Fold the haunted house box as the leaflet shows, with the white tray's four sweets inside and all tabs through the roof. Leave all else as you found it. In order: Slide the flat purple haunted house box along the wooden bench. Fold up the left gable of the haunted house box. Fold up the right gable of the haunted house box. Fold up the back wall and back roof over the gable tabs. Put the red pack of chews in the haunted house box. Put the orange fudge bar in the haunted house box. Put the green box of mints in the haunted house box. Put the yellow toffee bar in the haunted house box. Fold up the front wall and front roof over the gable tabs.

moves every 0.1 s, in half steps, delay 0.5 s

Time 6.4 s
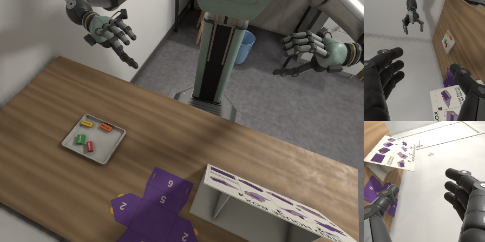C560 R465606359573505432499400491074t500448645i523541647m500541647r477541647e421632477 L571602355402519506519598498075t500552645i523459647m500459647r477459647e681619412

R521526467450480555500t500512500i500495500m500495500r500495500 L462536490430534506500t500488500i500505500m500505500r500505500
R519526468451480557500t500512500 L464536490430532506500t500488500
R520526469451480557500t500513500 L464538490430534506500t500488500
R519524471451478557500t500506498i500496499m500496499r500496499 L464538490431536508500t500494498i500504499m500504499r500504499
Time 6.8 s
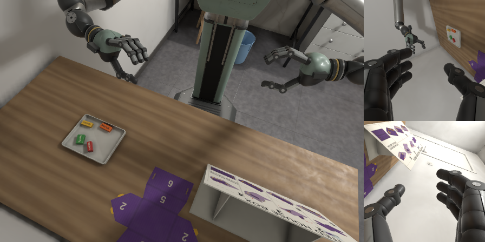C560 R470612351578513439537412529050t500459645i523527647m500527647r477527647e417626468 L563610352404522518509584446050t500541645i523473647m500473647r477473647e679610400

R516526470451476557500t500501500i500500499m500500499r500500499 L465540487431536508500t500498500i500500499m500500499r500500499
R516526470453476556500t500502500 L467540486431536505500t500497500
R517526472453476556500t500507498i500498499m500498499r500498499 L469540487431538505500t500494498i500502499m500502499r500502499
R514526471454474557500t500516494i500493498m500493498r500493498 L469540487432540507500t500486495i500507498m500507498r500507498
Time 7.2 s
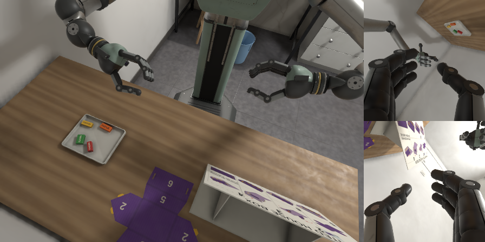C560 R475618343579524444560451564030t500471645i523519647m500519647r477519647e415620458 L555618348409530528487545411031t500529645i523481647m500481647r477481647e669611387

R512526471457472558500t500500501i500501501m500501501r500501501 L471540486433540504500t500498501i500499501m500499501r500499501
R512526471459472557500t500497502 L473540485435540503500t500502502
R510528472460470558500 L476542485435544503500
R510526472460468558500 L477542484436546502500
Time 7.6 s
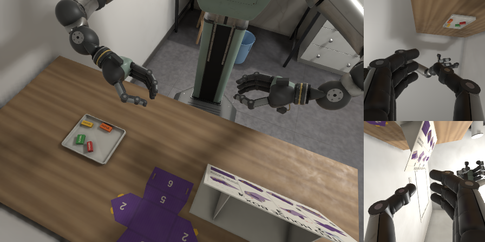C560 R478625336576537447556504583023t500477645i523518646m500518646r477518646e416615448 L548628345416542534461495408023t500523645i523482646m500482646r477482646e659609376

R507526471461468560500 L481540482438546498500
R508530466464468561500 L481538482440546497500
R510536457465468559500 L482538481440548497500
R516546441467470558500 L485540478441552494500e458464477
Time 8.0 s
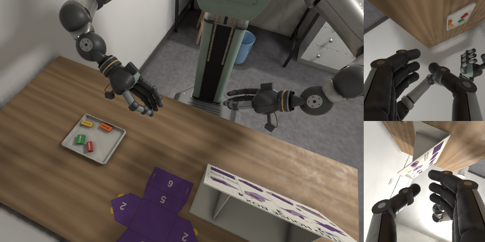C560 R481631329568551448525551583016t500483644i523516646m500516646r477517646e417609439 L541637341425556534437453438016t500517644i523484646m500483646r477483646e649605368

R520556426469472557500 L485542478444552492500e458452477
R522560418472474552500 L489556481451544492500
R524560417476478547500 L493574486459536494500
R525560416477480544500 L496580493476522497500
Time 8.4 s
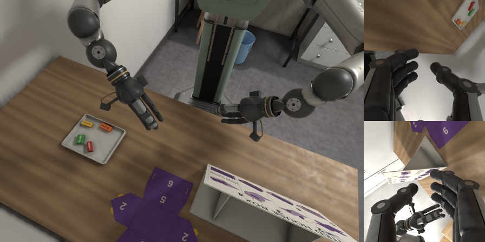C560 R482638321555564447477573564020t500480645i523518647m500518647r477518647e420604431 L536647337436571529424436490020t500520645i523482647m500482647r477482647e640600362

R524562417477480544500 L500572500
R520570426481482539500 L502544503497500499500
R518578440483486533500
R511580466489492519500 L499498503
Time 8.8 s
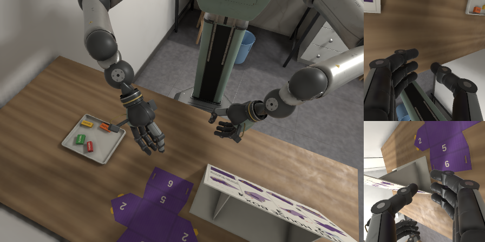C560 R485650306539571442435566537020t500480645i523518647m500518647r477518647e429603418 L533658332449584518427447543020t500520645i523482647m500482647r477482647e632593358

R503574491
R498544501
hold
R501498504498500501500
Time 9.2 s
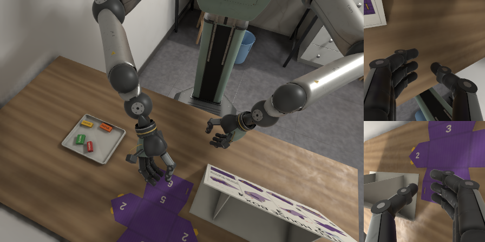C560 R490664287526572436412545516020t500480645i523518647m500518647r477518647e444603405 L533673330452587513431454556020t500520645i523482647m500482647r477482647e630598358

hold
hold
hold
R501498502
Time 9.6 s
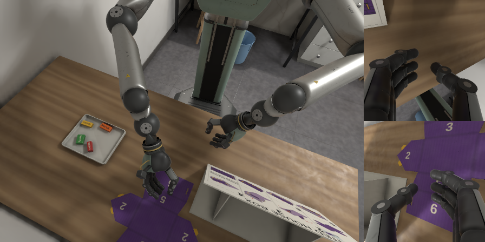C560 R491679282522572434408538510020t500480645i523518647m500518647r477518647e452609401 L533673330453587513431454556020t500520645i523482647m500482647r477482647e630598358

hold
L499496506
hold
hold
L501498502
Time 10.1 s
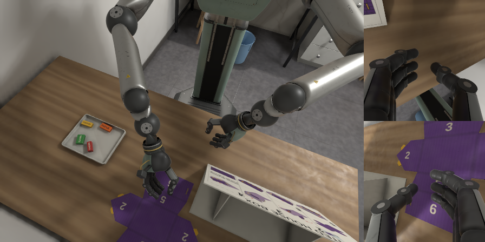C560 R491679282522571433408537510020t500480645i523518647m500518647r477518647e452609402 L533673330452587513431454556020t500520645i523482647m500482647r477482647e630598358

hold
Rt500482500i500486496m500486496r500486496
Rt500472503i500484494m500484494r500484494
Rt500473501i500484493m500484493r500484493
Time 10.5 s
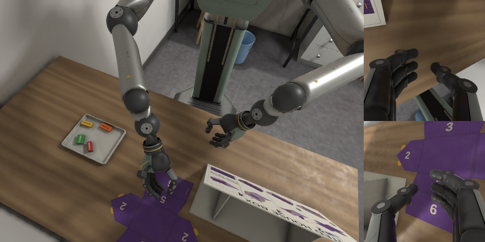C560 R491679282522571433408538510020t500480645i523518647m500518647r477518647e452609401 L533673331452587513431454556020t500520645i523482647m500482647r477482647e630598358

Rt500475499i500485492m500485492r500485492
Rt500480498i500486491m500486491r500486491
Rt500484499i500486491m500486491r500486491
Rt500489500i500487490m500487490r500487490
Rt500491499i500488489m500488489r500488489
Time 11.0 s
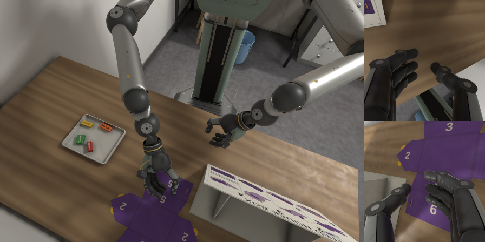C560 R491679282522571433408538510025t500463647i523506643m500506643r477506643e452609401 L533673331452587513431454556020t500520645i523482647m500482647r477482647e630598358

Rt500491499i500492491m500492491r500492491
Rt500492499i500495493m500495493r500495493
Ri500497494m500497494r500497494
Ri500498494m500498494r500498494
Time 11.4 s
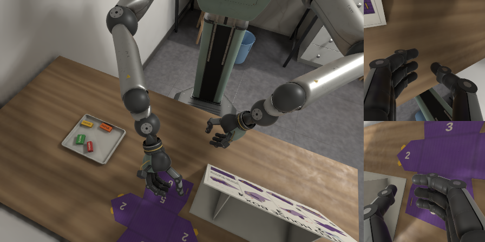C560 R491679282522571433408538510031t500441646i523490633m500490633r477490633e452609401 L533673331452587513431454556020t500520645i523482647m500482647r477482647e630598358

Ri500498494m500498494r500498494
Ri500499494m500499494r500499494
Ri500499494m500499494r500499494
R501496504t500501500i500499495m500499495r500499495
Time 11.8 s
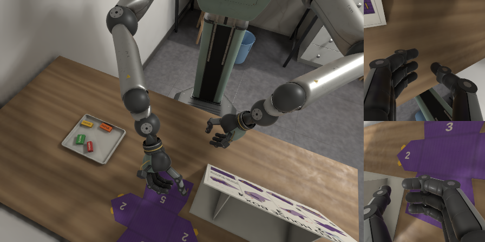C560 R491679282522571433408538510031t500431645i523480622m500480622r477480622e452609401 L533673331452587513431454556020t500520645i523482647m500482647r477482647e630598358

Rt500502500i500500495m500500495r500500495
R501496504t500502500i500500495m500500495r500500495
Ri500500495m500500495r500500495
Ri500500495m500500495r500500495
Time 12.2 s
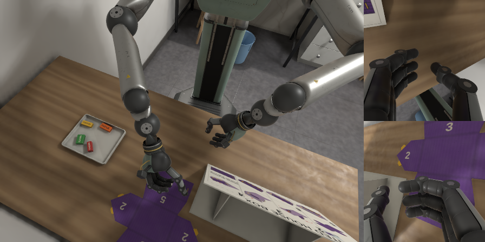C560 R491679282522571433408538510030t500430645i523478614m500478614r477478614e452609401 L533673331452587513431454556020t500520645i523482647m500482647r477482647e630598358

R499500503i500500495m500500495r500500495
R502520503i500501495m500501495r500500495
R508542502i500501495m500501495r500501495
R512556499i500501495m500501495r500501495
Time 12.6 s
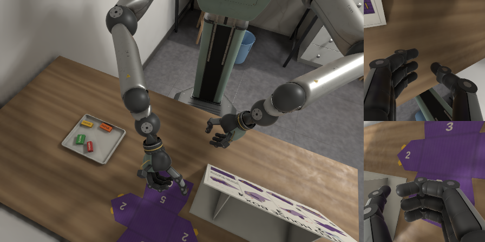C560 R491679282522571433408538510027t500432645i523477608m500477608r477477608e451609402 L533673331452587513431454556020t500520645i523482647m500482647r477482647e630598358

R509554499e540520488
R507542503
R502524503
R501516504
R499512503
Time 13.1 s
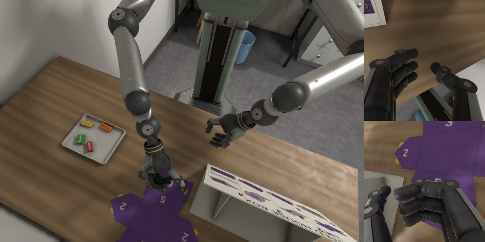C560 R492684282522572434408538510028t500432645i523478601m500478601r477478601e454611401 L533673331453587513431454556020t500520645i523482647m500482647r477482647e630598358

R499506503
hold
hold
R485498517
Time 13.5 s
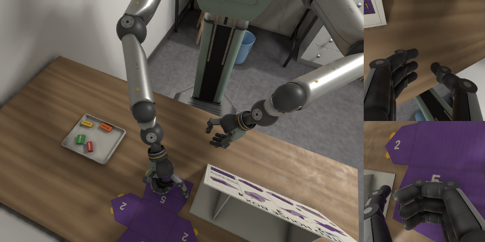C560 R493693282522571434408538510028t500432645i523478598m500478598r477478598e459615400 L533673331452587513431454556020t500520645i523482647m500482647r477482647e630598358

R469496533
R461496538
R462496537e457494522
R463498535
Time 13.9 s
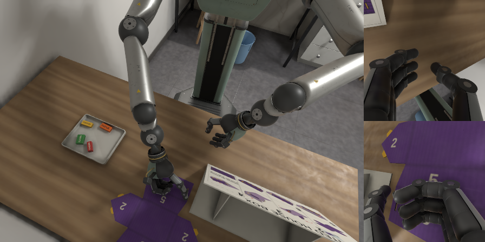C560 R493695282522571433408538510028t500432645i523478598m500478598r477478598e460616400 L533673331452587513431454556020t500520645i523482647m500482647r477482647e630598358

R463496535
R467498534
R470498530
R482498519
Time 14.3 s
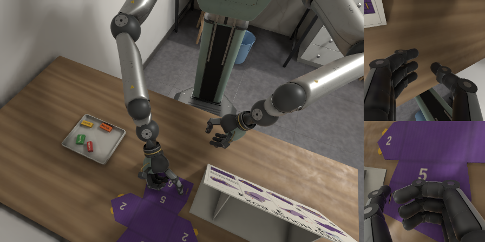C560 R488695287522571433408538510028t500432645i523478598m500478598r477478598e452616404 L533673331452587513431454556020t500520645i523482647m500482647r477482647e630598358

hold
R501498502
hold
hold
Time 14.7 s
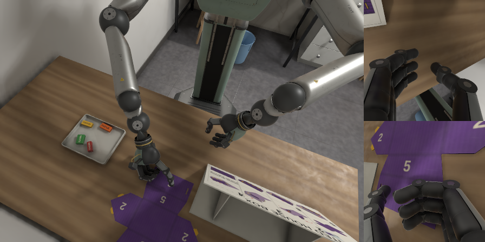C560 R480695294522571433408538510028t500432645i523478598m500478598r477478598e442614410 L533673331452587513431454556020t500520645i523482647m500482647r477482647e630598358

hold
R517486486
R536478471
R553484457
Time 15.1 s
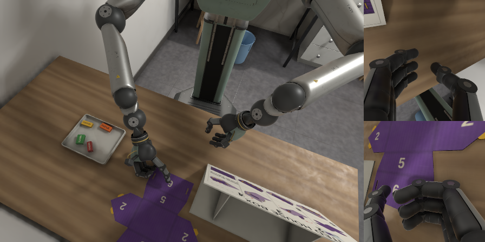C560 R477695296522571434408538510028t500432645i523478598m500478598r477478598e440614412 L533673331453587513431454556020t500520645i523482647m500482647r477482647e630598358

R559496451
R557500452
R545498463
R527498482
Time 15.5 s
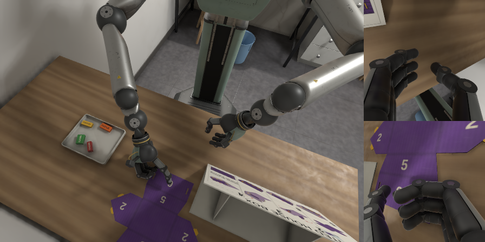C560 R480694294522571433408538510028t500432645i523478598m500478598r477478598e441614411 L532673331453587513431454556020t500520645i523482647m500482647r477482647e630598358

hold
R498498504
hold
hold
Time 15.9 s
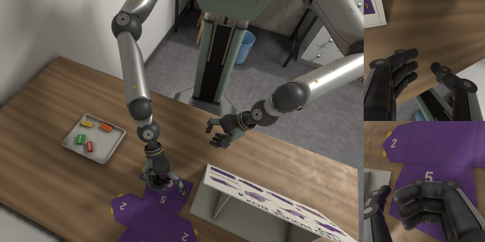C560 R492693283522571434408538510028t500432645i523478598m500478598r477478598e455614402 L533673330452587513431454556020t500520645i523482647m500482647r477482647e630598358

R501504502
R501512502
R501516504
R498514504
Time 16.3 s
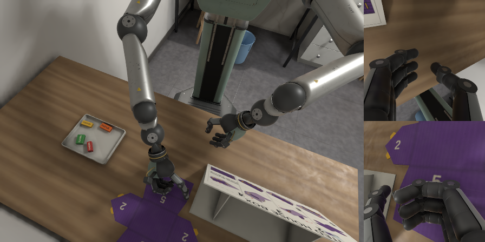C560 R494693281522571433408538510028t500432645i523478598m500478598r477478598e460614399 L533673331452587513431454556020t500520645i523482647m500482647r477482647e630598358

R498508504
hold
R499506503r500501501
Rr500502502
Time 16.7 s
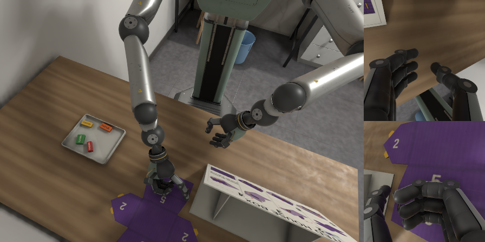C560 R494695281522571434408538510028t500432645i523478598m500478598r477478598e461614399 L533673331452587513431454556020t500520645i523482647m500482647r477482647e630598358

R496506505r500503502
R483504518r500504503
R468504531
R458504538r500504504
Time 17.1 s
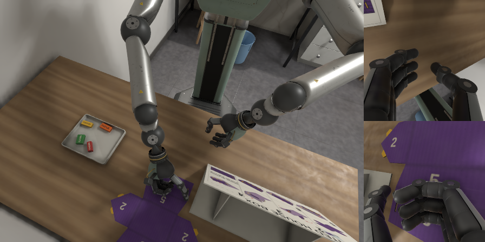C560 R494696281522572434408537510028t500432645i523478598m500478598r477477597e462615399 L533673331452587513431454556020t500520645i523482647m500482647r477482647e630598358

R457504541r500502503
R457504541r500501503
R459504540r500499501
R462504537r500497499
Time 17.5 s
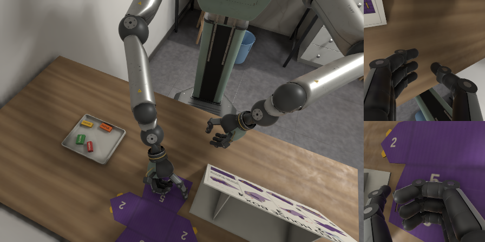C560 R492696283521572434408537510028t500432645i523478598m500478598r477479597e460615399 L533673331452587513431454556020t500520645i523482647m500482647r477482647e630598358

R466504535r500497497
R477504523r500497497
Rr500499497
Rr500502499
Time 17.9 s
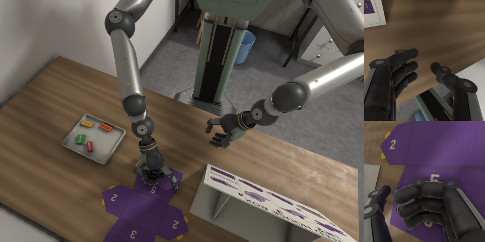C560 R484696290522572434408537510028t500432645i523478598m500478598r477480599e448614406 L533673331452587513431454556020t500520645i523482647m500482647r477482647e630598358

Rr500505501
R501502509r500506504
R506502530r500506505
R511504553r500506507
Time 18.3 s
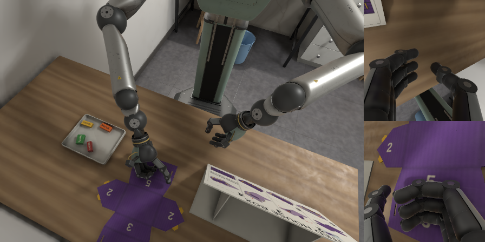C560 R478696296522572434408538510028t500432645i523478598m500478598r477476596e441614411 L532673331453587513431454556020t500520645i523482647m500482647r477482647e630598358

R520504569r500503507
R527506573r500499506
R531506575r500495501
R533506574r500493497
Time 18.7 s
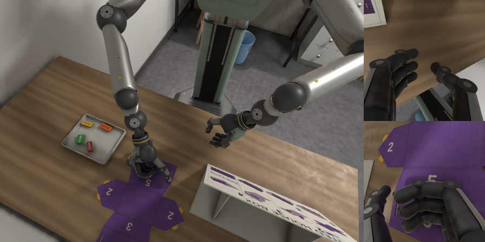C560 R478696296522572434408538510028t500432645i523478598m500478598r477479596e440614411 L533673331452587513431454556020t500520645i523482647m500482647r477482647e630598358

R534506576r500494493
R535504573r500495489
R536504575r500498491
R535502573r500502495
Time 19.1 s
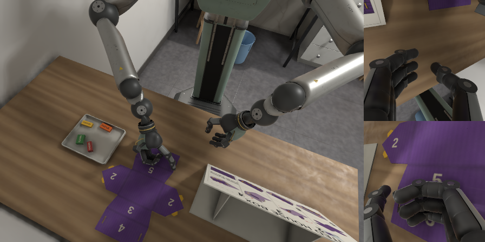C560 R483696310522572434408537510028t500432645i523478598m500478598r477481603e433614419 L533673331452587513431454556020t500520645i523482647m500482647r477482647e630598358

R533502574r500507501
R533502574r500506503
R534504576r500505507
R534506576498500501500r500505511
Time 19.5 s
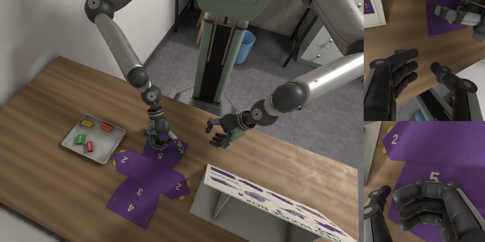C560 R490697325522572434408538510028t500432645i523478598m500478598r477474594e427615427 L533673331452587513431454556020t500520645i523482647m500482647r477482647e630598358

R534506576r500505511
R534508576r500503509
R534510576r500500506
R534510576r500496500
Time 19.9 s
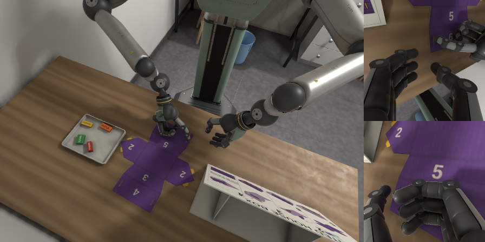C560 R497696341522571434408538510028t500432645i523478598m500478598r477479592e423616434 L533673331452587513431454556020t500520645i523482647m500482647r477482647e630598358

R534510571r500494494
R529510560r500495493
R517508537
R507506517
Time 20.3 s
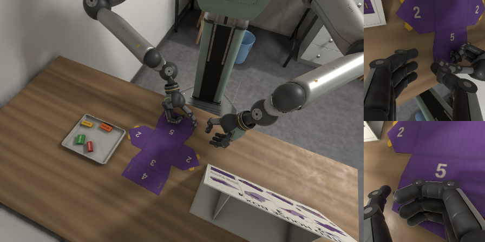C560 R504696356522571433408537510028t500432645i523478598m500478598r477482603e421618439 L533673331452587513431454556020t500520645i523482647m500482647r477482647e630598358

hold
hold
hold
R500490493499502498500
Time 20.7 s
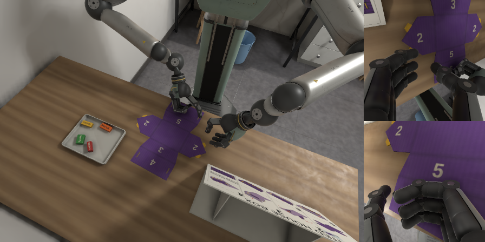C560 R510696369522572434408537510028t500432645i523478598m500478598r477476598e421622444 L533673331453587513431454556020t500520645i523482647m500482647r477482647e630598358

R500480478499504498500
R500480454497506499500
R499492438500508500500
R499502438500508500500
R499508452500506500500
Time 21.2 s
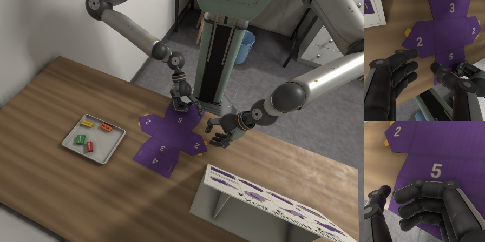C560 R510697369522572434408537510028t500432645i523478598m500478598r477475596e421622444 L533673331453587513431454556020t500520645i523482647m500482647r477482647e630598358

R499514477
R499514496
R504510514
R510506522
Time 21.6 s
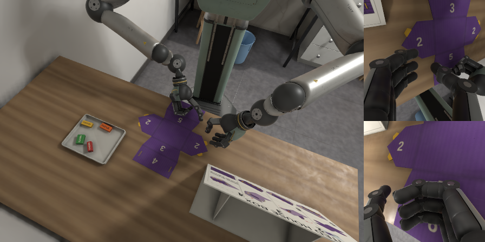C560 R510694360519571433409538514028t500432645i523478598m500478598r477475597e423622439 L532673331453587513431454556020t500520645i523482647m500482647r477482647e630598358

R512506528
R512506528
R512506528
R511506527
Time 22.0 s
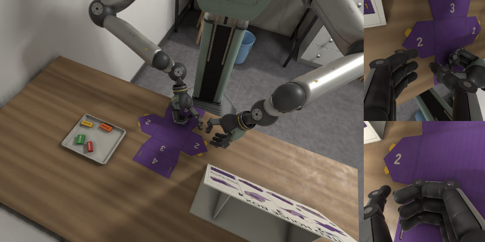C560 R510696353517571432409538517028t500432645i523478598m500478598r477475597e426623435 L533673331453587513431454556020t500520645i523482647m500482647r477482647e630598358

R508506519
hold
hold
R502494506
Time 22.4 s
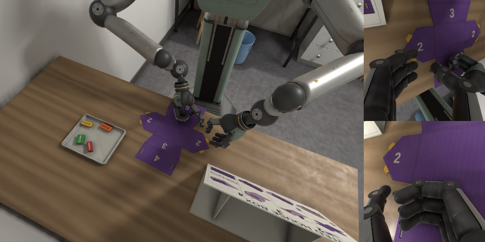C560 R512696357517572433409538517028t500432645i523478598m500478598r477474596e426624436 L533673331453587513431454556020t500520645i523482647m500482647r477482647e630598358

R502480506
R499452503
R502432503
R502430503
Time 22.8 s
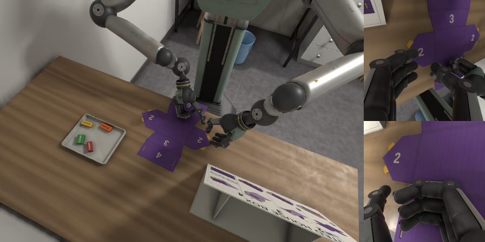C560 R513696360517572433409537517028t500432645i523478598m500478598r477474596e426625437 L533673331453587513431454556020t500520645i523482647m500482647r477482647e630598358

R501442502
R500466500
hold
hold
